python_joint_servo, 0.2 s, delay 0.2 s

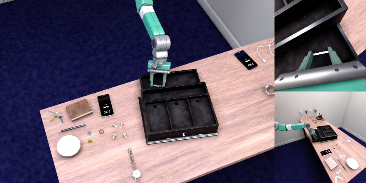R joints 104 26 -100 91 14 -63 -152, 424 -246 782, 39 -22 -90, -49 -87 0, 51. Torso joints 287. Base. Camera 1418 -754 2254, -55 22 -81, 38 92 -1
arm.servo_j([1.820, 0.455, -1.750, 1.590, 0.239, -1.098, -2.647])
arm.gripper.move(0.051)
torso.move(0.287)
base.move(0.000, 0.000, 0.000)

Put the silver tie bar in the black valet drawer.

arm.servo_j([1.819, 0.455, -1.750, 1.590, 0.238, -1.098, -2.646])
arm.gripper.move(0.066)
